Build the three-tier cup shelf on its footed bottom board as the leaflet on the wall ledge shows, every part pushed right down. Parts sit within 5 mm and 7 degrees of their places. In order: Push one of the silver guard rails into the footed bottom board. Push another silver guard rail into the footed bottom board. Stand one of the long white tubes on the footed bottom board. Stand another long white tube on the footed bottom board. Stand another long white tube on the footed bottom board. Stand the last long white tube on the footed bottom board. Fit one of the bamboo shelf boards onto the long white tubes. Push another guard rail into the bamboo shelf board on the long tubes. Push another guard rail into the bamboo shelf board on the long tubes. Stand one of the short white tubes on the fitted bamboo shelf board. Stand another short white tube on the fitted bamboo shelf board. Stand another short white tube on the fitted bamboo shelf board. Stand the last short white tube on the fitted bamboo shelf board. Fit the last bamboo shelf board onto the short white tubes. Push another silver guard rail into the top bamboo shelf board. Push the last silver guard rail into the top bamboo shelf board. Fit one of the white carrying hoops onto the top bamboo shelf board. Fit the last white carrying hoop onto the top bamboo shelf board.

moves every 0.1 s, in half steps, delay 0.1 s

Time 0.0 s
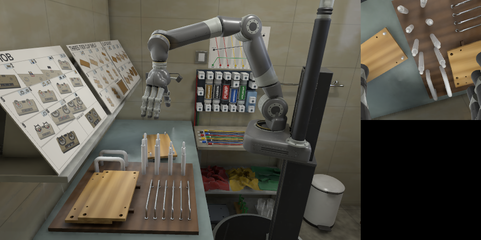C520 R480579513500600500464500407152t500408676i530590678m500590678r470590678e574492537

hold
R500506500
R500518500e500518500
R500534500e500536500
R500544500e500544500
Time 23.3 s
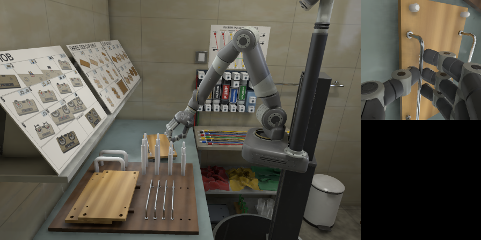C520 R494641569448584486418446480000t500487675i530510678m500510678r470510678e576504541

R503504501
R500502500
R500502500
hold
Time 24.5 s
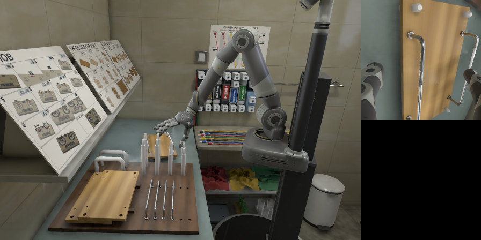C520 R494642569448584486419446480139t500422682i530612666m500584681r470612667e575504541

Rt500488495i500509493r500510492
Rt500493497i500507494
R503496501t500501498m500496500
R514478503t500511499m500488500r500503497
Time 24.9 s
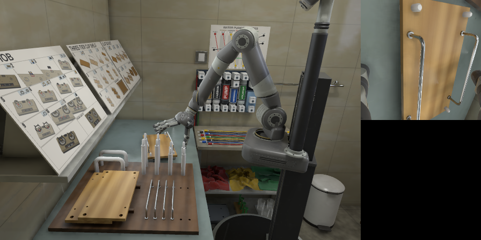C520 R494642569448584486419446480152t500408676i530623658m500590678r470623659e575504541

R525456503500496500500i500501499m500488500
R523446488507488501500t500510499m500489499
R512448471515480500500t500508500m500489500
R499456460519474499500t500508500m500488500
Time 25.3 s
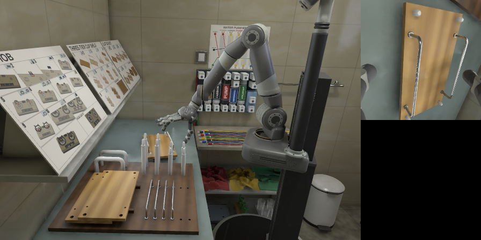C520 R498632568448584486421446473130t500421676i530624657m500574678r470622660e585500540

R493462455519472499500t500507500m500488500
R491466456519470499500t500507500m500488500
R493466455519470499500t500507500m500488500
R490466454517472500500t500508500m500488500
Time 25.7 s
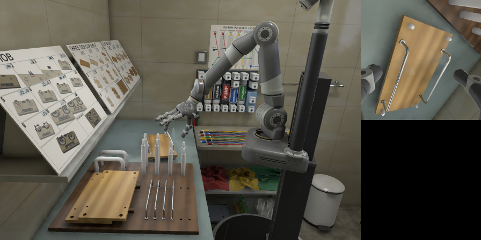C520 R497624558451586488429452448107t500429676i530624657m500560678r470621660e596497538

R490466454517472500500t500509500m500488500
R490466454520472501500t500509500m500488500
R488466455520472501500t500510500m500488500
R486466456519472499500t500510500m500488500
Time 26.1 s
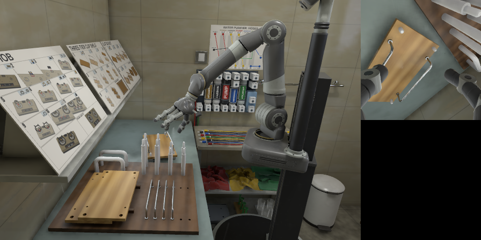C520 R495616548453588490443461427083t500439676i530624657m500545678r470621660e603496537

R486468454519470499500t500510500m500488500
R484468455520470501500t500509500m500488500
R483470453518472501500t500511500m500488500
R483472453517472500500t500512500m500495500
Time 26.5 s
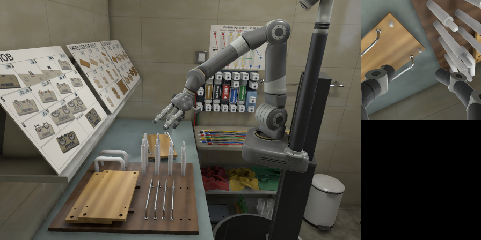C520 R492609538455589493462474411058t500449676i530624657m500530678r470621660e606495536

R481474454519472499500t500512500m500495500
R480476452520472501500t500512500m500496500
R480480450520472501500t500513499
R480484450520472501500t500513499
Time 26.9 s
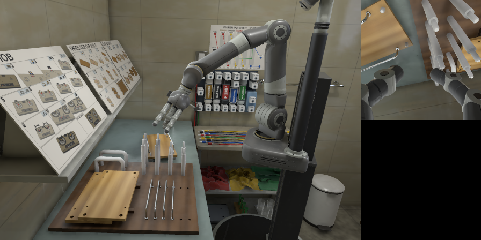C520 R488604527456590497482488402038t500463677i530624657m500524678r470621660e606495535

R482492451517472500500t500503499i500500501m500495499r500503497
R488510464511480500500t500507497i500497503m500486495r500500499
R492524480507490501500t500502500i500500501m500499500r500503497
R496520491503496501500t500506499i500497502m500495498r500503498
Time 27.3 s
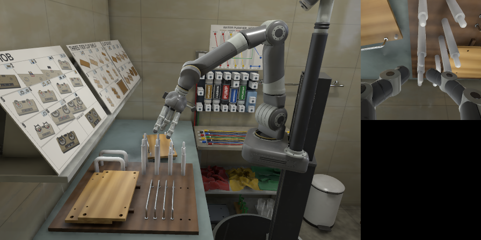C520 R484604518457590499499499400020t500472675i530623658m500515676r470619662e601496532

R499506498500498500500t500500501i500501499m500508502r500506495
Rt500500501m500502500
Rt500501501m500506502
R498502501i500505496
